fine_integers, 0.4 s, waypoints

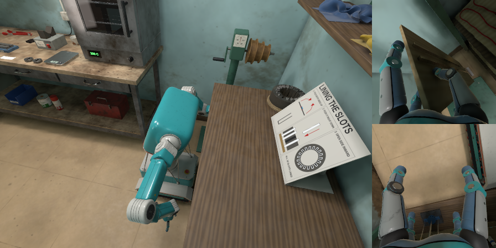R 103 -470 358, -25 1 -97, 86 45 -22, 126, tips 0 -73 123, 72 0 123, 0 72 123, -72 0 123. L 641 376 526, 78 13 -61, 9 -99 -9, 3, tips 0 5 122, 75 0 122, 0 -12 122, -88 0 115. Base. Camera 271 -837 1605, -11 70 -71, 98 19 3
10315,-46964,35813,-15250,-24797,1781,12610,0,-7259,12320,7242,0,12326,0,7243,12326,-7241,0,12326,64140,37584,52591,-27149,-587,-13213,340,0,517,12240,7527,0,12176,0,-1163,12244,-8832,0,11519,0,0,0

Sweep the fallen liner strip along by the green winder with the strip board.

10311,-46970,35830,-15260,-24818,1756,12610,0,-7253,12323,7235,0,12329,0,7235,12329,-7235,0,12329,63625,37568,54304,-27047,-566,-13352,0,0,-1819,10400,7498,0,12188,0,2244,9239,-8429,0,11827,-1,-1,1
